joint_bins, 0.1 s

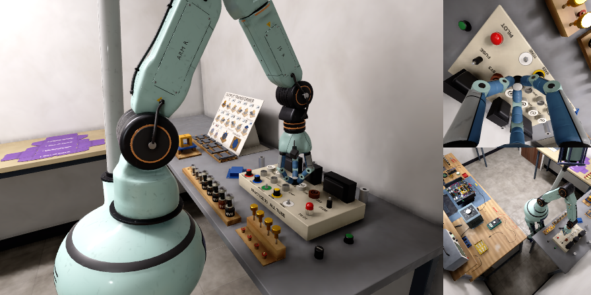R joints 1 16 126 -1 27 -110, 386 -10 131, 6 -1 -100, -33 94 -3, 15, tips 0 -14 146, 13 8 146, -15 9 146. Torso joints 284. Base. Camera -104 -574 493, 39 86 -33, 90 -43 -5

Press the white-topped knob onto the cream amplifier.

129 130 134 129 119 126 1 128 128 128 128 128 128 128 128 128 128 128 128 128
